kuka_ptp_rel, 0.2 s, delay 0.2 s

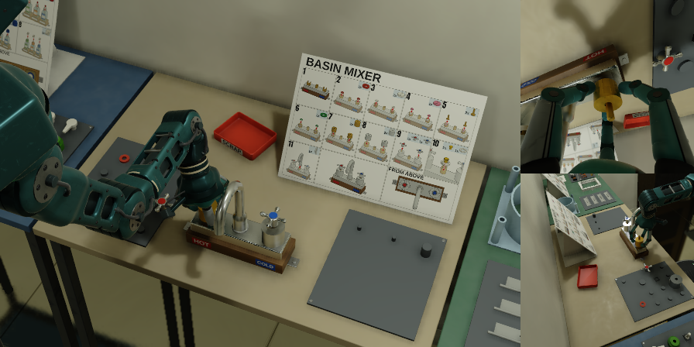R joints -12 28 62 -23 -105 -38, 540 56 90, 27 8 -96, 62 75 23, 42, tips 0 -29 152, 25 14 152, -26 15 153. Torso joints 838. Base. Camera -327 -645 1383, 57 37 -73, 55 -84 0

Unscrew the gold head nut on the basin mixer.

PTP_REL {A1 0.85, A2 3.92, A3 -7.31, A4 10.97, A5 0.53, A6 23.79}
GRIP(47.7)
